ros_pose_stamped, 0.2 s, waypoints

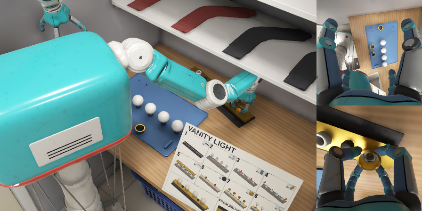R -31 -789 67, 10 -3 -99, -91 40 -11, 37, tips 0 -26 122, 25 0 122, 0 24 122, -25 0 122. L 271 -141 510, 32 -19 -93, 78 -50 37, 126, tips 0 73 123, 73 0 123, 0 -73 123, -73 0 123. Base. Camera -698 70 1157, 58 -36 -73, -51 -86 2
right_pose: {position: {x: -0.0306, y: -0.7886, z: 0.0666}, orientation: {x: -0.547, y: 0.835, z: -0.041, w: 0.035}}
right_gripper: {position: 0.0366}
right_thumb: {thumb_x: 0.0000, thumb_y: -0.0260, thumb_z: 0.1223}
right_index: {index_x: 0.0249, index_y: 0.0000, index_z: 0.1218}
right_middle: {middle_x: 0.0000, middle_y: 0.0240, middle_z: 0.1217}
right_ring: {ring_x: -0.0248, ring_y: 0.0000, ring_z: 0.1221}
left_pose: {position: {x: 0.2713, y: -0.1409, z: 0.5101}, orientation: {x: 0.861, y: 0.472, z: 0.098, w: 0.162}}
left_gripper: {position: 0.1261}
left_thumb: {thumb_x: 0.0000, thumb_y: 0.0727, thumb_z: 0.1231}
left_index: {index_x: 0.0728, index_y: 0.0000, index_z: 0.1231}
left_middle: {middle_x: 0.0000, middle_y: -0.0728, middle_z: 0.1231}
left_ring: {ring_x: -0.0728, ring_y: 0.0000, ring_z: 0.1231}
base: {forward: 0.0000, left: 0.0000, turn_left: 0.000}

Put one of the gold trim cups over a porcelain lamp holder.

right_pose: {position: {x: -0.0304, y: -0.7887, z: 0.0615}, orientation: {x: -0.547, y: 0.835, z: -0.041, w: 0.035}}
right_gripper: {position: 0.0219}
right_thumb: {thumb_x: 0.0000, thumb_y: -0.0181, thumb_z: 0.1194}
right_index: {index_x: 0.0114, index_y: 0.0000, index_z: 0.1166}
right_middle: {middle_x: 0.0010, middle_y: 0.0110, middle_z: 0.1167}
right_ring: {ring_x: -0.0106, ring_y: 0.0000, ring_z: 0.1167}
left_pose: {position: {x: 0.2714, y: -0.1408, z: 0.5101}, orientation: {x: 0.861, y: 0.472, z: 0.097, w: 0.161}}
